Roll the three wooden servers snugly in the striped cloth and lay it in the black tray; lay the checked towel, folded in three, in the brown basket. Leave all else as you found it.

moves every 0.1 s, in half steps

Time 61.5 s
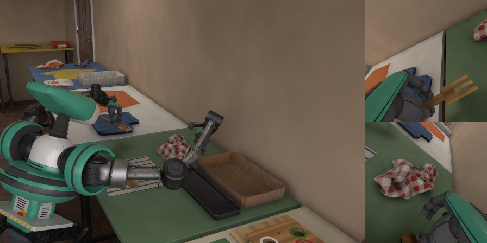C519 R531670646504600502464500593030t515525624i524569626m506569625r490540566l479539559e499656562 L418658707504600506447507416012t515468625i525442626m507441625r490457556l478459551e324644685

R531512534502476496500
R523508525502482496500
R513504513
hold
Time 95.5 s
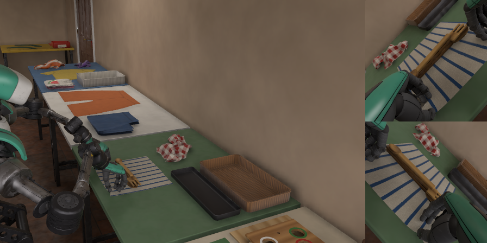C519 R440681574499600500576501565012t514530625i521556626m504559625r488554622l472559609e425644474 L416681622501600500403501477017t514473625i521440625m504442625r488445621l472441609e326632672

Rt501509499i500493499m500495500r500494499l500495500 L505512503t501491499i500504500m500505500l500506500
Rt500509499i500493499m500495500r500494500l500495500 Lt501491499i500504500m500505500r500505500l501506500
Rt500509499i500494498m500495500l500495500 Lt500491499i500504500m500506500r500504500l501506500
Rt500509499i500496499m500495500r500498500l500495500 L501510502t500491499i500504500m500506500l501505500
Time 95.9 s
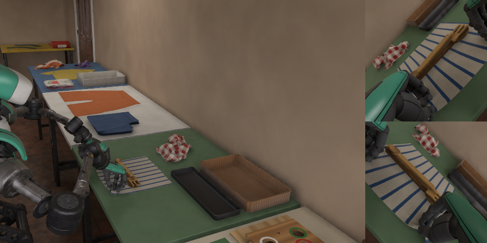C519 R440681574499600500576500565000t515537625i521549625m504552625r488547622l472553609e425644474 L416680622502600500403502477007t515468625i521445625m504448626r488451622l472448609e326633672

Rt500509499m500495500 Lt500491499i500504500m500506499
Rt500509499m500495500 Lt500493499i500504500
Ri500499500m500499500 L501512502t500494500i500504500m500502500
Rt501515495i499494498m500497498 L501512502t500493500i500505499
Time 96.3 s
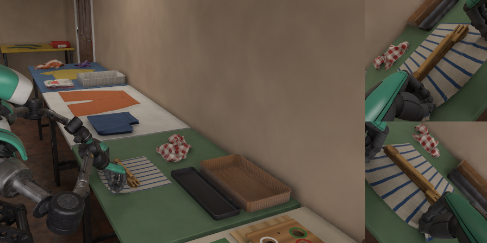C519 R440681574499600500576500565000t515539626i521549625m504548626r488547622l472549609e425644474 L416681622502600500403502477000t515462625i521449625m504453625r488453622l473451609e326633672

Rt503526490i498488494m501493496 Lt500493499
Rt504533486i498484493m501491496 Lt500491499
Lt501487495i499506498m501504498
Lt502477491i499511496m501506497
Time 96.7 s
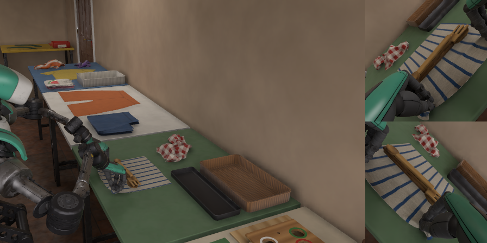C519 R440681574500600501576500565000t514541626i520548625m505548626r488547622l472549609e425644474 L416680622502600500403502477000t515460626i521450625m504452626r488453622l473451609e326633672

Lt503468486i498517492m501508495
Lt503470487
Li497516493
hold
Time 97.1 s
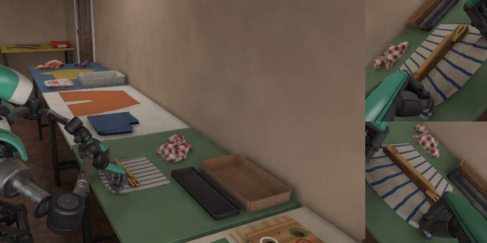C519 R440681574500600501576500565000t514541626i520548625m505548626r488547622l472549609e425644474 L417681622502600500403502477000t514455625i521450626m504453625r488453622l473451609e326633672

R500508500 L498508501
R493500495497500500500 L492498496500500503500
R485490491 L482488491499500506500
R480484488498498501500 L478480489499500506500
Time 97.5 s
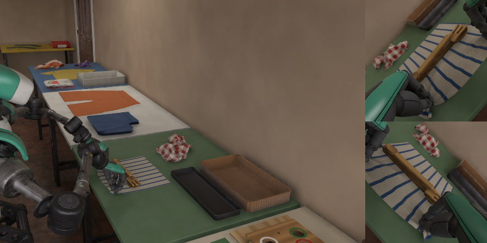C519 R439681574500600499576500565000t513543625i521548625m505547626r488547622l472549609e425644473 L415680622500600500403500477000t514454624i521450626m504453625r488453622l473451609e326632672

R481480490498498501500t505529487 L481480490
R488488495m500492495 L491488495500500503500
hold
hold
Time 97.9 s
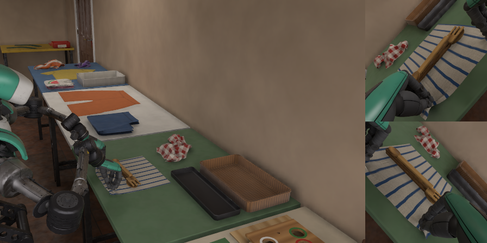C519 R436678572500600499575501566000t513543625i521549625m505548626r488547622l472549609e425643473 L412677621498600500403498477000t514454624i521450626m504453625r488453622l473451609e325631672

Rt502502499i501499500m499501499r500502500
Rt502500499i500502500m499503499r500504500l501504500 L499500498
Ri500501500
Rt501501499i500501500l500503500
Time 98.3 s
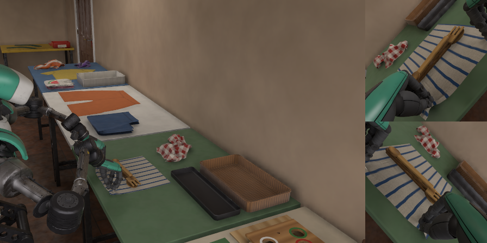C519 R436678572499600499575501566000t514540625i521549625m504550625r488550621l473552609e425643473 L412677620498600500403498477000t514454624i521450626m504453625r488453622l473451609e325631672

Rt502508497i500499499m500499499
Rt502506498i500501500m500499500
Rt502505498i500502500
Rt502504499
Ri501502500
hold
hold
Rt501504499i500503501
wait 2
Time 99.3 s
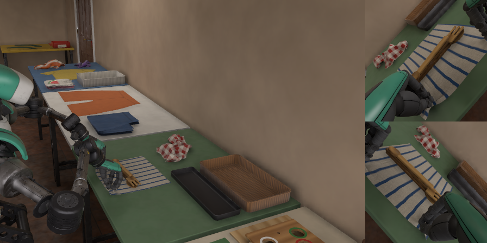C519 R436678572499600499575501566000t513540625i521549625m504550625r488551622l472553609e425643473 L412677620498600500403498477000t514454624i521450626m504453625r488453622l473451609e325631672

Ri500501500
Rt501504499
hold
hold
Rt502503499
hold
hold
Rt501504499
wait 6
Ri501503501
hold
hold
Ri500502500
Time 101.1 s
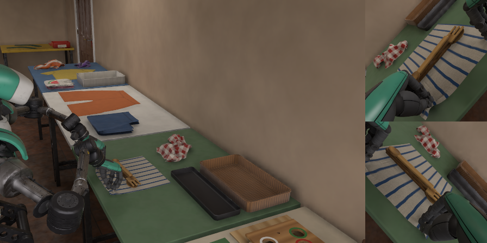C519 R436678572499600499575501566000t513541625i522550625m504550625r488551622l472553609e425643473 L412677620498600500403498477000t514454624i521450626m504453625r488453622l473451609e325631672

hold
Ri500501500
hold
hold
hold
hold
hold
Rt501503499
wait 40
R512482505 L514484507
R527466514500500503500 L529470513
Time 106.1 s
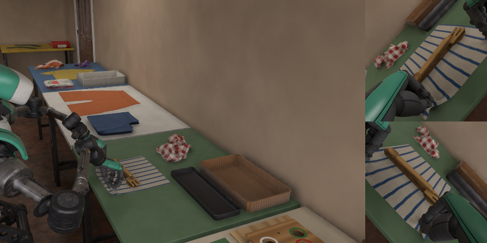C519 R438676573499600499575501566000t513540625i521548625m504550625r488551622l472553609e425643473 L414675621498600500403498477000t514454624i521450626m504453625r488453622l473451609e326631672

R542454523498500507500 L542458520498500504500
R550452526495500509500 L549456525495500509500
R558456533493500511500 L553460529495500509500e536478491
R565470535493500511500 L553472529495500509500
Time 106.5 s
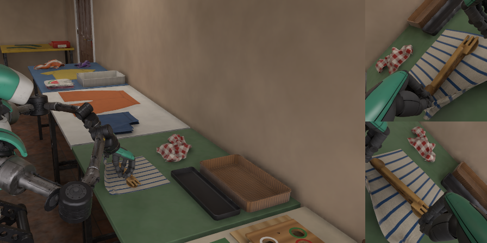C519 R449667579492600495575509566000t513540625i521548625m504550625r488551622l472553609e429640482 L424667626492600497403492477000t514454624i521450626m504453625r488453622l473451609e333627671

R569488537495500512500 L551488528493500511500
R569506537495500512500 L549502525492500512500
R563524536495500512500 L546516524493500514500
R557538531493500511500 L541524521495500512500
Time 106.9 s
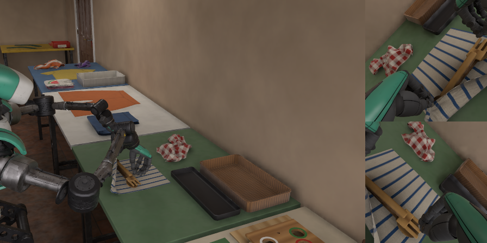C519 R462669586482598491573520565000t513540625i521549625m504550625r488551622l472553609e432640494 L434668632482598491404481478000t514454624i521450626m504453625r488453622l473451609e341627667

R542540523493500511500 L531524516493500511500
R527534514496500508500e502498527 L522516511496500508500
R512518505e502496512 L509506505498500504500
R504506502500502500500
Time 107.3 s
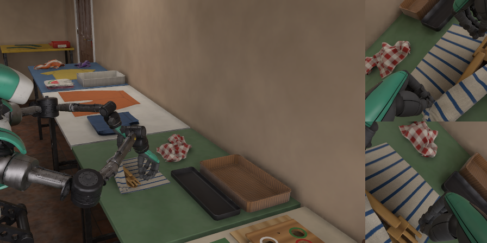C519 R468675589477597488572525565000t513540625i521549625m504550625r488551622l472553609e433640501 L438671633477597488405475479000t514454624i521450626m504453625r488453622l473451609e346628664

hold
hold
R499498498 L500500500
hold
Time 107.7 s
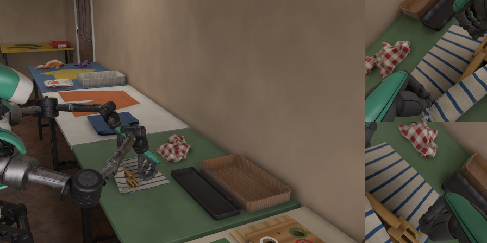C519 R467675589477597488573525564000t513540625i521549625m504550625r488551622l472553609e433640501 L437671633478597489405475479000t514454624i521450626m504453625r488453622l473451609e346628665

hold
hold
hold
R500500500
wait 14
Rt502504499
hold
hold
hold
hold
hold
hold
hold
hold
Ri500501500
hold
hold
hold
Ri500502500
hold
hold
Rt501503499
hold
hold
Rt501504499
hold
Ri501502500
hold
hold
hold
R496474498t501503499i501505501 L484486493503500495500
R489454493502498496500t501499499i501507501m500504500r500504500l500504501 L469474484507500486500
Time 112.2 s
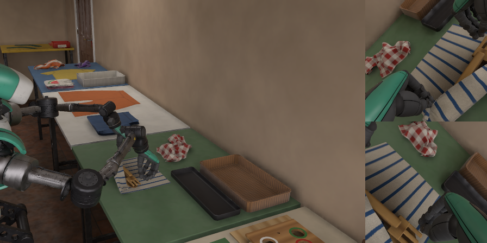C519 R467674588477597488573525564000t513540624i522548625m504550625r488551622l472553609e433639501 L437671633479597489405477479000t514454624i521450626m504453625r488453622l473451609e345628665

R467452475505496488500t501489500i502515502m500514502r500511501l499511501 L455470477509500482500
R442468457510492481500t501481500i501521501m500517501r500515500l500519500 L446476472507500484500e454490522
R427482446513490479500t501482500i500519500m500518500r500517500l501513500 L443492469507500486500e454494520
R423490444513492479500i499515499l501507499 L445508470507500489500e459502516
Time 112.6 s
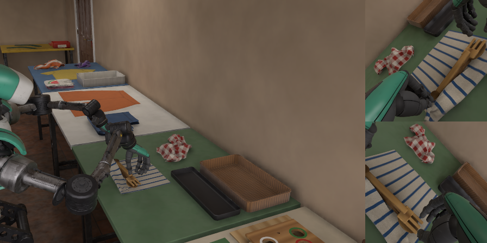C519 R458666582490599493572512569028t514525624i523567627m504567626r488565622l472569610e431639488 L427666628491599495403490477000t514454624i521450626m504453625r488453622l473451609e335626670

R421496448510494481500i498506499r500507500l501506499 L447524474505500491500e460510512
R423504454507494489500r500503500 L451532475505500491500e465512508
R437506464503496495500i499499499l500504500 L462532479504500492500
R456506474t501501501 L473528486503500495500
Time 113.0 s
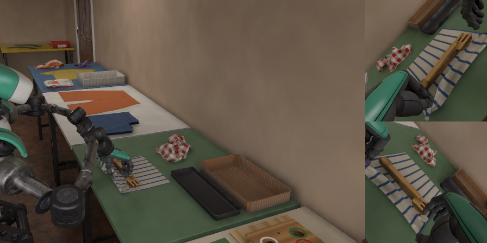C519 R443666572500600499570501572038t514520624i521573625m504573626r488573622l473575609e426639473 L417672623498600499403498477000t514454624i521450626m504453625r488453622l473451609e328628672

R479504487i500499500 L485520491
hold
R500500500
hold
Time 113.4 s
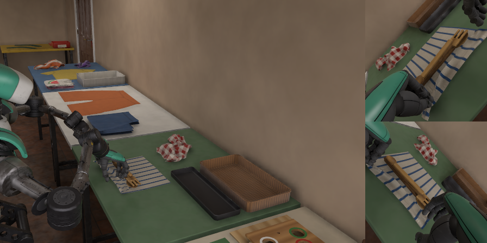C519 R440667571500600499570501572036t515521625i521572625m504573626r487573622l472575609e425639471 L415675622499600500403499477000t514454624i521450626m504453625r488453622l473451609e327630672

R498500501498502501500t500498500i500502500m500502500r500502500l500502500
R499508506498508501500t500492500i500508500m500507500r500508500l500507500
R499516511498516501500t500488500i500512500m500511500r500512500l500511500
R497522515498522501500
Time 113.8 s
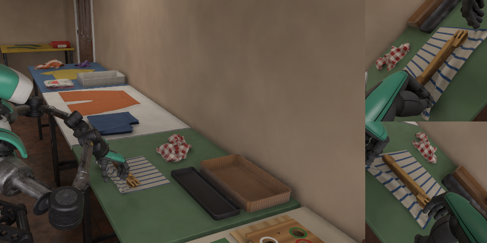C519 R440668571499600498572502569045t515517625i521577626m503577626r487578622l472580609e426640473 L415674622499600500403499477000t514454624i521450626m504453625r488453622l473451609e327630672

R496524517498526504500
R497524515498524504500
R499526514497520503500
R502526509498512501500
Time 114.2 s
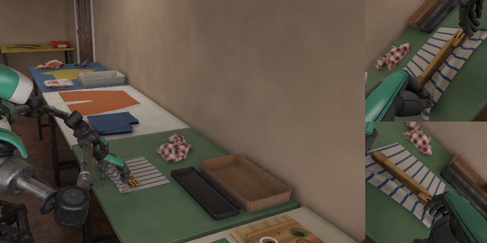C519 R439674575496600497584505554060t515509625i521584625m503584626r487585622l472586609e427643480 L416674622499600500403499477000t514454624i521450626m504453625r488453622l473451609e327630672

R504526505
R504524502
R504522502
hold
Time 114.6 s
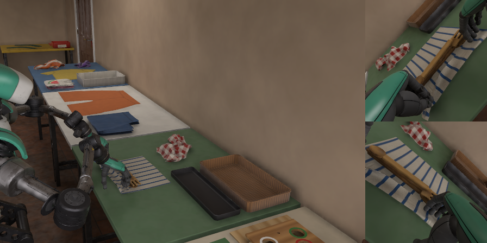C519 R440679576496600497585505553060t515509625i521584625m503584626r487585622l472586609e427646480 L416674622499600500403499477000t514454624i521450626m504453625r488453622l473451609e327630672

R500504500
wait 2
R500500500
hold
R500502500
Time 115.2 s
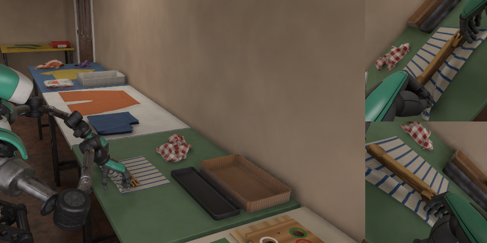C519 R440680576496600497585505553060t515509625i521584625m503584626r487585622l472586609e427646480 L416674622499600500403499477000t514454624i521450626m504453625r488453622l473451609e327630672

hold
hold
R500500500
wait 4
R497500500
R497502500
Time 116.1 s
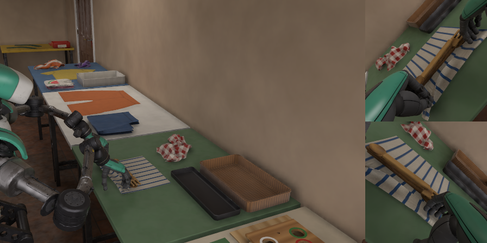C519 R440680576496600497585505553060t515509625i521584625m503584626r487585622l472586609e427646480 L416674622499600500403499477000t514454624i521450626m504453625r488453622l473451609e327630672

hold
R500502500
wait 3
Rm501501500
hold
R500500500
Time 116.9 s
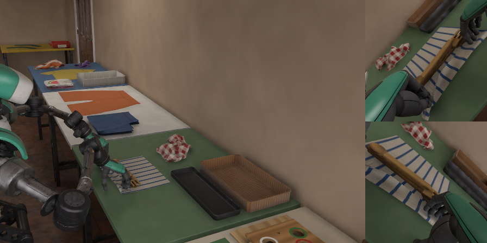C519 R440681576496600497585505553060t515509625i521584625m504584625r487585622l472586609e426646480 L415674622499600500403499477000t514454624i521450626m504453625r488453622l473451609e327630672

R500502500
hold
Rm500501500
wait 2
R493502495
R485502491
R480502488
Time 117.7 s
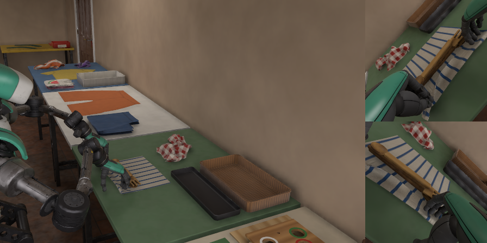C519 R439681575496600497585505553061t515509625i521585625m504586625r487585622l472586609e426646479 L415674622499600500403499477000t514454624i521450626m504453625r488453622l473451609e327630672

R481502490m500499500
R486502493
Rm499498500
hold
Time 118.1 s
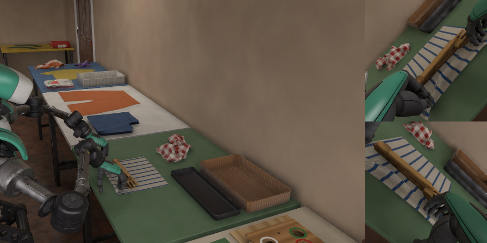C519 R436681574496600497585505553061t515509625i521585625m504585625r487585622l472586609e426646478 L415674622499600500403499477000t514454624i521450626m504453625r488453622l473451609e327630672

hold
Rm500498500
R499492498
R497472497i500499500
R505460503500502500500
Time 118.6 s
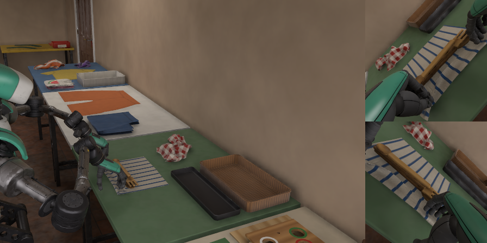C519 R436678573496600497585505553060t515509625i521584625m504584625r487585622l472586609e426646478 L416674622499600500403499477000t514454624i521450626m504453625r488453622l473451609e327630672

R521460513m500501500
R540472524502504499500
R555486532503504497500
R563496536502506496500
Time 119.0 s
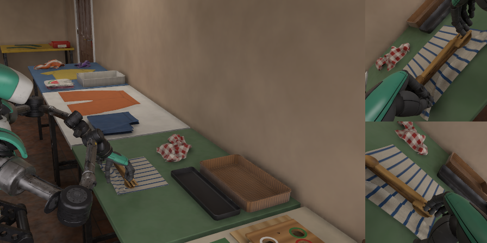C519 R445673579497600498586504550060t515509625i521584625m504584625r487585622l472586609e428645483 L415674622499600500403499477000t514454624i521450626m504453625r488453622l473451609e327630672

R565498535502506496500
R551506528502504496500
R531522519
R515534509e498506501
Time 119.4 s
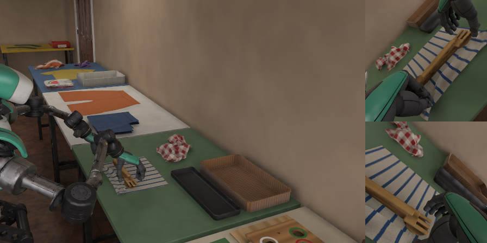C519 R454676584498600499588502548060t515509625i521584625m504584625r487585622l472586609e429646489 L416674622499600500403499477000t514454624i521450626m504453625r488453622l473451609e327630672

R504536502502502499500e498508494
R500526500
R497514500
R500502500
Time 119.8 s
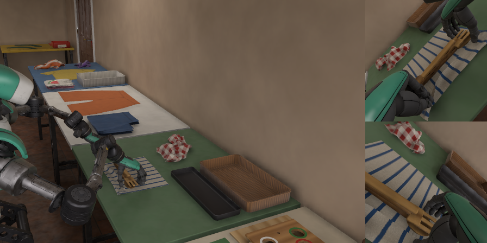C519 R455680584499600499588501548060t515509625i521584625m504584625r487585622l472586609e429647489 L416674622499600500403499477000t514454624i521450626m504453625r488453622l473451609e327630672

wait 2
R500500500
R500504500
R500506500
R499506498
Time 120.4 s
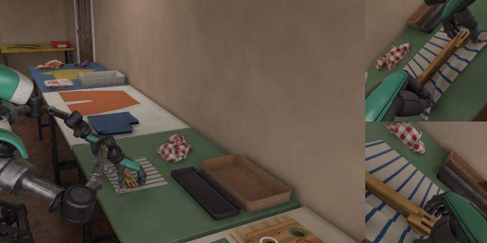C519 R455681584499600499588501548060t515509625i521584625m504584625r487585622l472586609e429647488 L416674622499600500403499477000t514454624i521450626m504453625r488453622l473451609e327630672

R499506498
hold
R500506500i500501500
hold
Rt500500499m501500501
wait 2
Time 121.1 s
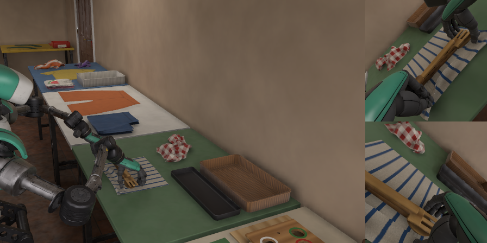C519 R455681584499600500588501548060t515509624i521584625m504584625r487585622l472586609e429647488 L415674622499600500403499477000t514454624i521450626m504453625r488453622l473451609e327630672

R497508500
Rm500501501
hold
Rm500501501
Rt500500501
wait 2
Rm500502501
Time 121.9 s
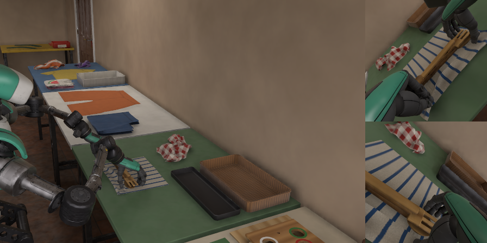C519 R455681584500600500588500547060t515510625i521585625m504584625r487585622l472586609e429647488 L415674622499600500403499477000t514454624i521450626m504453625r488453622l473451609e327630672

hold
R496508498t500493500i500506500m501509501r500506500l500505499
R492506496t500485499i500511500m501516500r500512500l500510497
R489506493t500478498i500516500m501524499r500513499l500513495
R491508495t501480497i500515499m501528498r500512500l500512495
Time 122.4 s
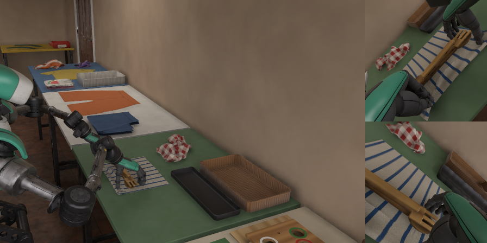C519 R454681583500600500588500548086t515496624i521596626m505597625r487596622l472596607e428648488 L415674622499600500403499477000t514454624i521450626m504453625r488453622l473451609e327630672

R493506495t500491498m500523497r500508500l500509496
R495506497t500499500i500504499m500515498r500506500
R496504495m499506499r500505500
R495504494500500500500m499492502
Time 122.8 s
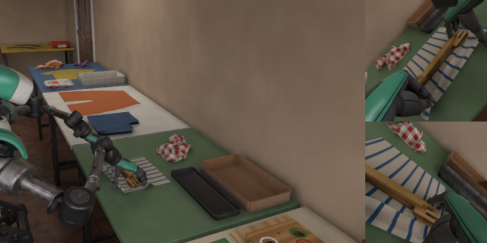C519 R452682583500600500588501548096t515487623i521606624m505620623r487604622l472604602e428648487 L415674622499600500403499477000t514454624i521450626m504453625r488453622l473451609e327630672

R493504495m499487502
R495504497m500488502
R492506496i500498501m500489502
R492506496i500499500m500490502
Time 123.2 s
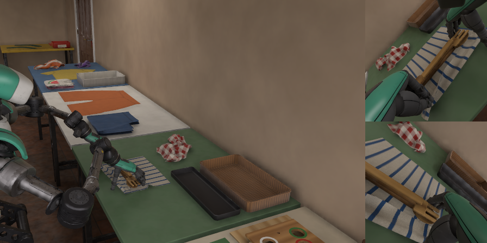C519 R451682582501600500588499548096t515488623i521606624m504611624r487607622l472604602e428648486 L415674622499600500403499477000t514454624i521450626m504453625r488453622l473451609e327630672

R492508496m500490502
R493508495m500491502
Rm500492502
Ri500504499m500492502
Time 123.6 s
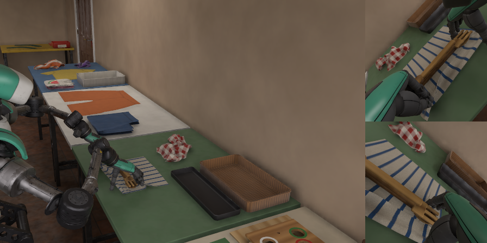C519 R451682582501600500588499548096t515488623i521602625m504607624r487607622l472604602e428648485 L415674622499600500403499477000t514454624i521450626m504453625r488453622l473451609e327630672

hold
Ri500505498
Ri500502499m500492502
hold
